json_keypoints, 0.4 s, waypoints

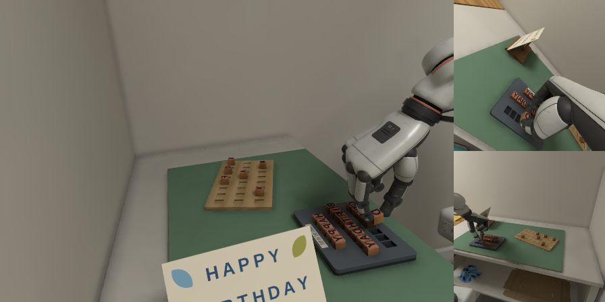R 472 -7 78, -12 -18 -98, 99 -13 -10, 6, tips 22 47 176, 23 83 178, 9 64 89, -15 61 79, -31 59 72. Base. Camera 890 456 431, -25 -91 -34, -95 30 -9
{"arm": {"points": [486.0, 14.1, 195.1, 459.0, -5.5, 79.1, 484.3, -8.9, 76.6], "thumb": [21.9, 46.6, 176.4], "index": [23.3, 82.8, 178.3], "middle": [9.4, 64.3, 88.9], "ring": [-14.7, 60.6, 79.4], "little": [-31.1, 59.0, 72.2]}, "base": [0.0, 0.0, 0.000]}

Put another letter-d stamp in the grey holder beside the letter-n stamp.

{"arm": {"points": [485.0, 17.1, 177.5, 460.8, -4.9, 61.7, 480.5, -8.0, 59.9], "thumb": [23.6, 64.9, 170.6], "index": [25.8, 65.0, 172.0], "middle": [9.3, 64.5, 89.0], "ring": [-14.3, 60.4, 79.4], "little": [-30.4, 59.0, 72.3]}, "base": [0.0, -0.1, 0.000]}
